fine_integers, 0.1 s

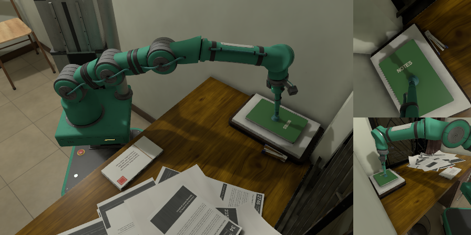R 203 820 57, 4 25 -97, 36 -90 -22, 0. Camera 873 355 833, -67 5 -74, 7 100 0
20251,81978,5741,-28465,-5299,-1278,0

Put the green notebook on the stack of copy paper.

20299,82018,5199,-28377,-5278,-1323,0
